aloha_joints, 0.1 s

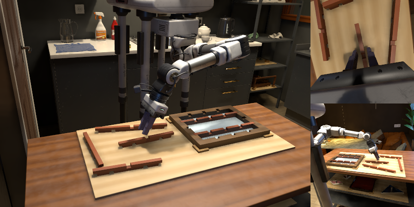R joints -5 107 98 103 72 54 6, 569 -453 65, -7 -41 -91, -98 18 0, 28. Torso joints 607. Base. Camera 1288 -921 544, -74 53 -40, 57 82 3
[-0.085, 1.874, 1.712, 1.804, 1.261, 0.942, 0.103, 0.26, 0.607, 0.000, 0.000, 0.000]

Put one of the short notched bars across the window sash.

[-0.057, 1.868, 1.722, 1.778, 1.268, 0.941, 0.091, 0.26, 0.607, 0.000, 0.000, 0.000]
